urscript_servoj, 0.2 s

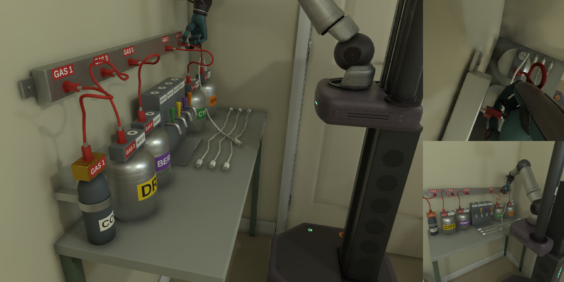R joints 13 44 -20 58 31 76 72, 667 -153 331, 31 72 -61, -7 -63 -78, 1, tips 17 37 105, 18 61 106, 6 45 63, -10 43 56, -22 42 51. Torso joints 698. Base. Camera 250 1084 508, 22 -88 -41, -97 -24 0
servoj([0.2225, 0.7678, -0.3554, 1.0161, 0.5398, 1.3237, 1.2585])
rq_move(252)
set_thumb([0.017, 0.037, 0.105])
set_index([0.018, 0.061, 0.106])
set_middle([0.006, 0.045, 0.063])
set_ring([-0.010, 0.043, 0.056])
set_little([-0.022, 0.042, 0.051])
set_torso([0.698])
set_base([0.000, 0.000, 0.0000])

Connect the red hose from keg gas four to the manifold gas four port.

servoj([0.2178, 0.7461, -0.3473, 1.0568, 0.5549, 1.2480, 1.2235])
rq_move(255)
set_thumb([0.021, 0.062, 0.087])
set_index([0.023, 0.038, 0.091])
set_little([-0.022, 0.042, 0.052])
set_base([0.000, 0.000, 0.0001])
